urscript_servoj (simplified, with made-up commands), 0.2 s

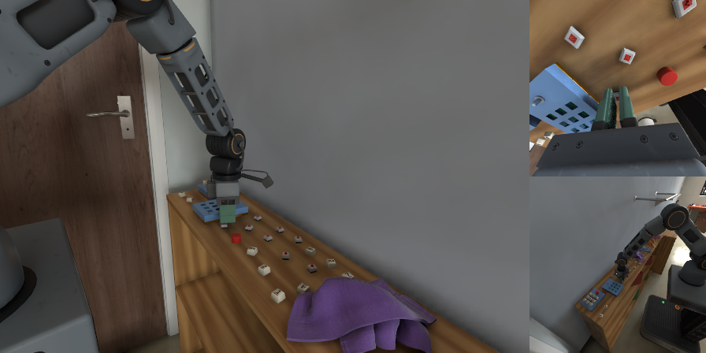R joints -17 43 102 0 35 48, 504 140 32, 0 1 -100, -51 -86 -1, 9. Torso joints 465. Base. Camera 164 -386 318, 63 72 -28, 75 -66 2
servoj([-0.3034, 0.7502, 1.7722, 0.0070, 0.6133, 0.8357])
rq_move(231)
set_torso([0.465])
set_base([0.000, 0.000, 0.0000])

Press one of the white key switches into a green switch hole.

servoj([-0.3036, 0.7622, 1.7702, 0.0070, 0.6024, 0.8356])
rq_move(229)
